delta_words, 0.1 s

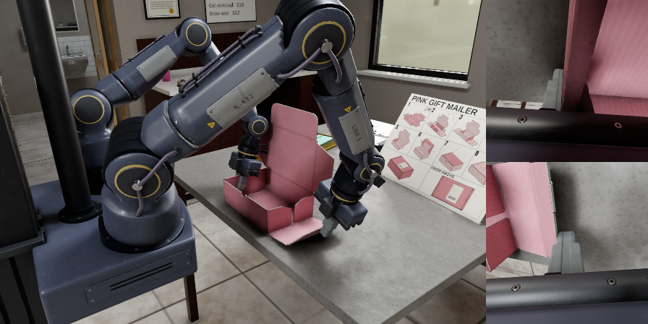R 178 480 747, -20 93 32, 49 37 -79, 0. L -39 525 1053, -29 94 -17, 53 0 -85, 9. Base. Camera 545, -1 37 93, 100 4 0

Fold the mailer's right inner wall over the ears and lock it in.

R left 14 up 28 away 19 tipaway 1 tipleft 2 open 40 L left 2 down 3 tipnear 1 tipleft 1 close 1 B500500500
